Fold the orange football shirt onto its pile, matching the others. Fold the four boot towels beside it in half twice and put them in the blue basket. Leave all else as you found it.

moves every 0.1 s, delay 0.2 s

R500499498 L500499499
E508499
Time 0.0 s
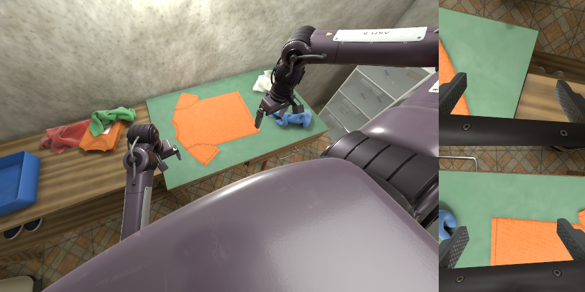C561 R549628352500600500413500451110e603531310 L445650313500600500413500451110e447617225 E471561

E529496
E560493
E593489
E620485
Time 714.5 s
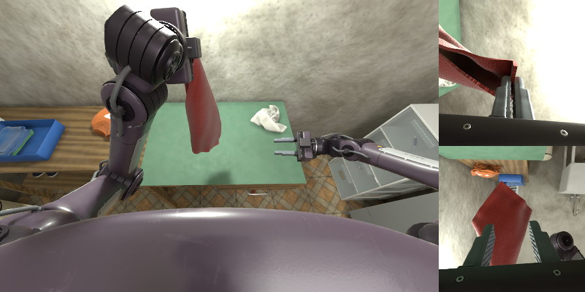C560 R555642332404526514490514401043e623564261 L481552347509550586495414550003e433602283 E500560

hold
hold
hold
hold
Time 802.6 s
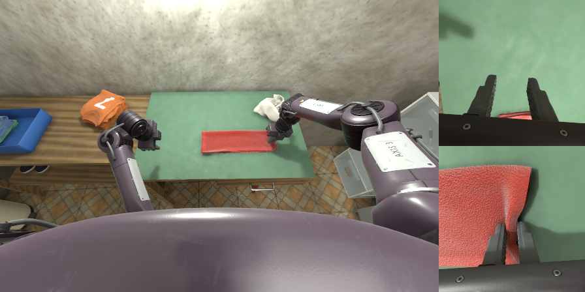C560 R568684364489599501599511500013e582568303 L432650341500597525497475597038e454617250 E500560

R498502497500500499495
R497502497500500500495
R498502497
hold
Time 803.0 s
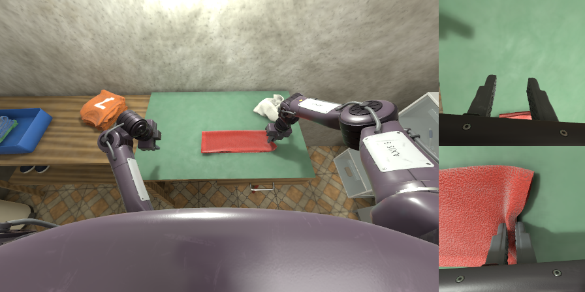C560 R567684364489599500599511500009e581568303 L432650341500597525497475597038e454617251 E500560

R498501497
hold
hold
hold
R500499499
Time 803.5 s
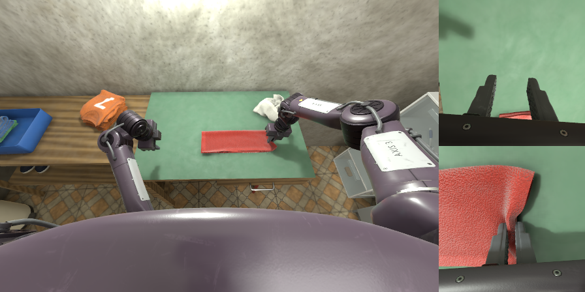C560 R567684364489599500599511500008e581568303 L432650341500597525497475597038e453617250 E500560

Re495508498
R499500498e495515496
Re495516495
Re494514496
Re493513497
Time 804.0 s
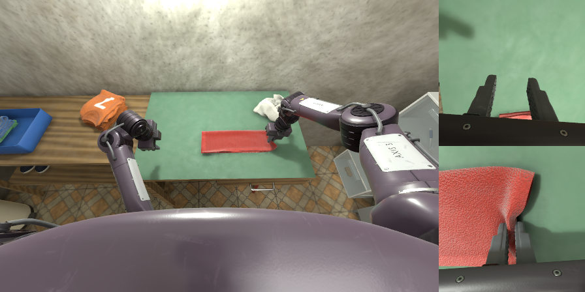C560 R567683364489599500599511501008e581572301 L432650341500597525497475597038e454617250 E500560

Re492512497
Re492511497
Re492511497
hold
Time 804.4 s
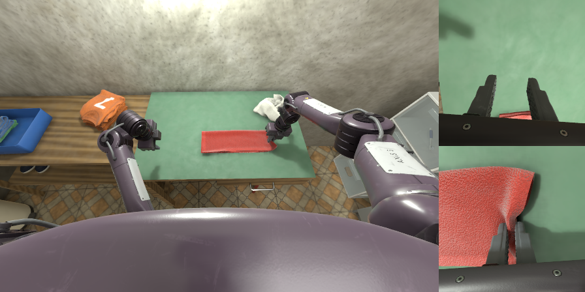C560 R567683364489599500599511500008e581576300 L432650341500597525497475597038e454617250 E500560

Re492509497
hold
Re493510497
hold
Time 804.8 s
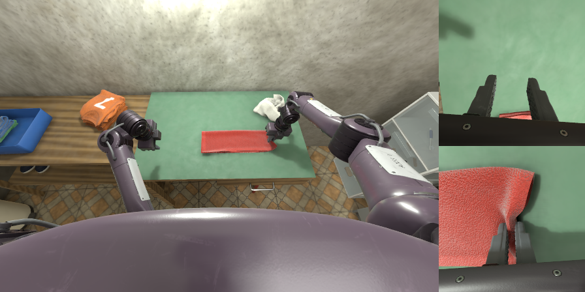C560 R567683364489599500599511500008e580580298 L432650341500597525497475597038e454617250 E500560

Re494509496
Re495510495
Re496510495
Re496509495
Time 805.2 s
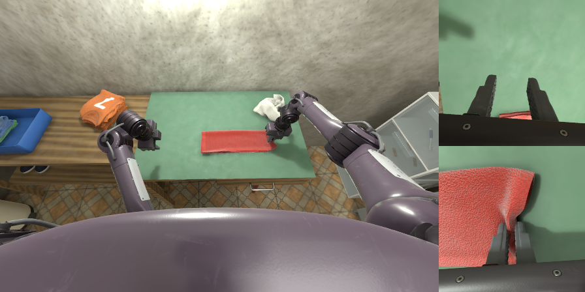C560 R567683364489599500599511500008e579584296 L432650341500597525497475597038e454617250 E500560

Re495509495
Re495509494
Re495510494
Re495511493
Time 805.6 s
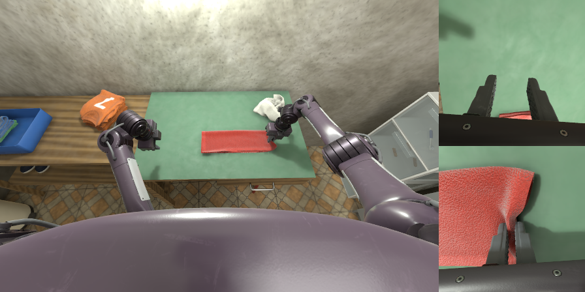C560 R567683364489599500599511500008e579588292 L432650341500597525497475597038e453617250 E500560

Re494511493
Re493511493
Re492511492
Re491512492
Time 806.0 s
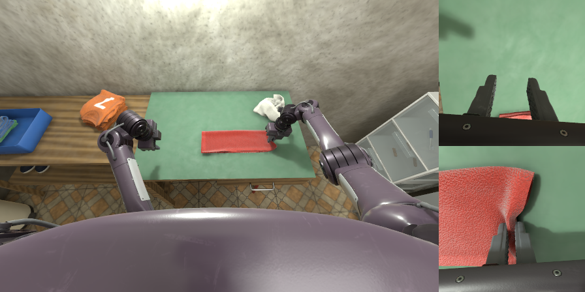C560 R567683364489599500599511500008e577594289 L432650341500597525497475597038e454617250 E500560

Re490512491
R498498497500501499500
R496495497
R496491497501500499500
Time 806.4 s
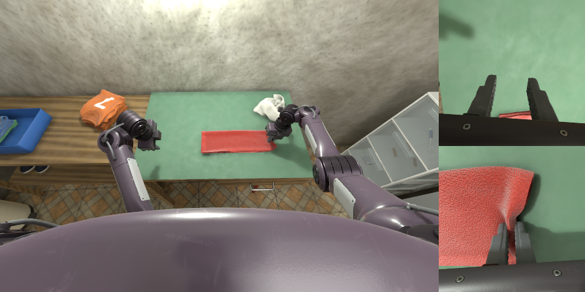C560 R567683364489599500599511500008e574599284 L432650341500597525497475597038e454617250 E500560

R496488498
R496485498501500500500e495504497
R494484499501500500500
R493484498501500499500
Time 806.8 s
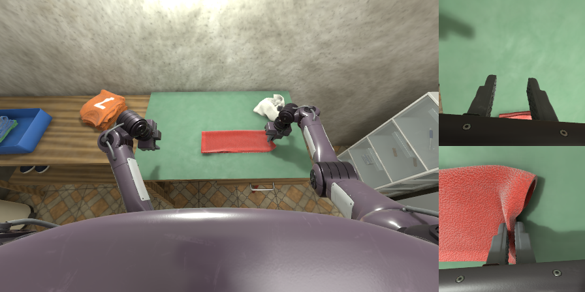C560 R565679363490600502600510500007e573601282 L432650341500597525497475597038e454617250 E500560

R493483499501500499500
R492483499501500499500
R491483499501500499500
R490483499501500500500
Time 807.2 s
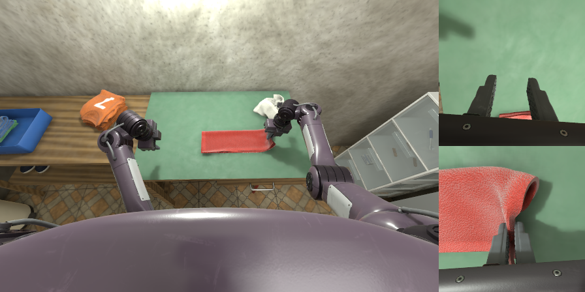C560 R563672363491600503600509500007e571603281 L432650341500597525497475597038e454617250 E500560

R487483499502500500500
R485482499e482504499
R484482498501500500500e476505498
R482483498501500500500e476504498
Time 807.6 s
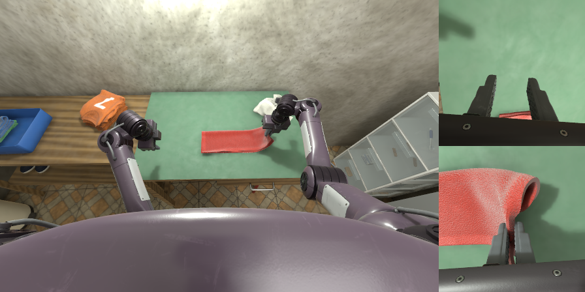C560 R558665363492599506600508500007e565604280 L432650341500597525497475597038e454617250 E500560

R481484498e478503498
R480486499501500500500e481502498
R480488499e486501499
R480490498501500499500e489499500
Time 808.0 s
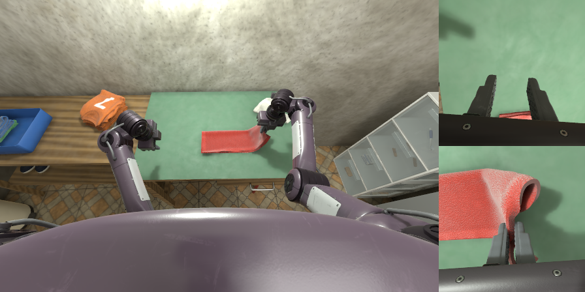C560 R549658363491599507600509500007e554606279 L432650341500597525497475597038e454617250 E500560

R478490498
R477491499501500500500
R476492499
R475493499501500500500
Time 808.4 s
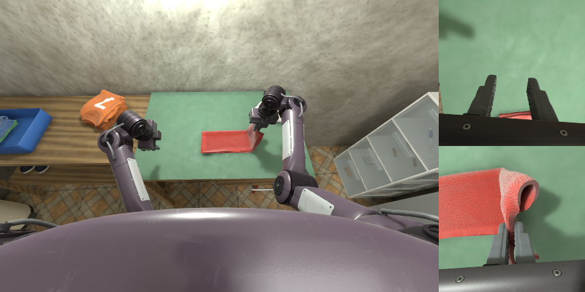C560 R540654363492599508600508501007e548606278 L432650341500597525497475597038e454617250 E500560

R474493499
R475495499501500500500
R476497499
R476499498
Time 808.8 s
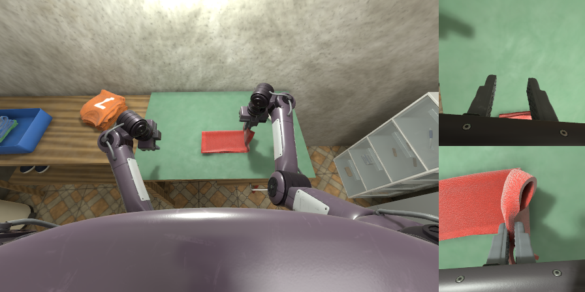C560 R529651363492599509600508501007e545606278 L432650341500597525497475597038e454617250 E500560

R476501498501500501500
R476503499
R476506498500500501500
R477507499
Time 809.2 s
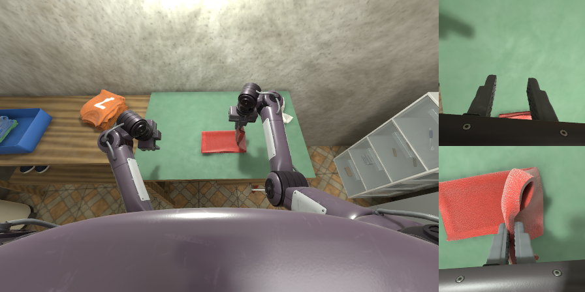C560 R518652363491599511600509501007e544605278 L432650341500597525497475597038e454617250 E500560

R478509499500500501500
R478510499
R479511499500500501500
R480511498500500502500
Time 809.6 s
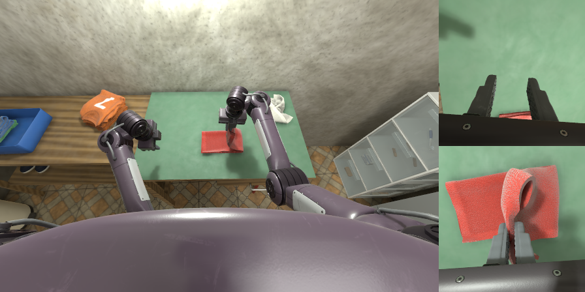C560 R506656363490599510600510501007e545604281 L432650341500597525497475597038e454617250 E500560

R482510498
R483510499
R484511499
R485511499
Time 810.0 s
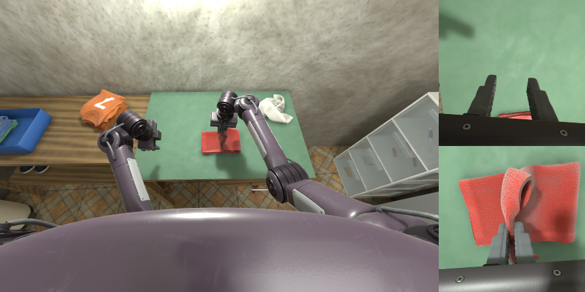C560 R499661363489599510599511501007e545602283 L432650341500597525497475597038e454617250 E500560

R486511499500500501500
R488512499499500501500
R490512498
R490512499
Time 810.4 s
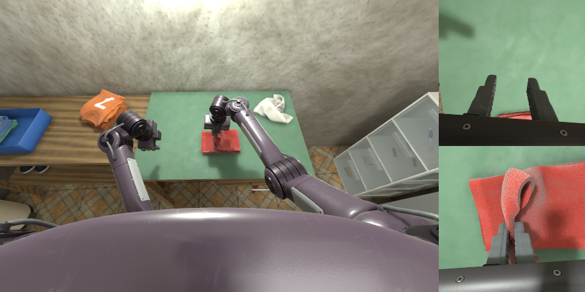C560 R492668363488599509599512501007e543600285 L432650341500597525497475597038e454617250 E500560

R491512498500500500500
R492511499
R493511499499500500500
R493511498
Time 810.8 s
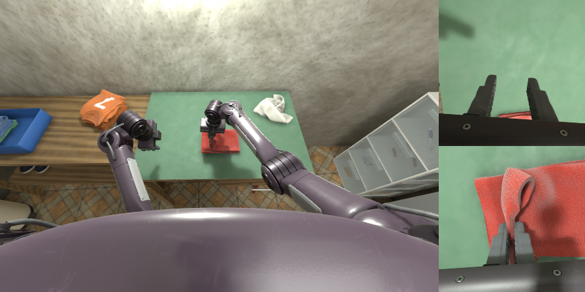C560 R488673363488599508599512501007e540597287 L432650341500597525497475597038e454617250 E500560

R493510498
R497506499
R500501499
hold
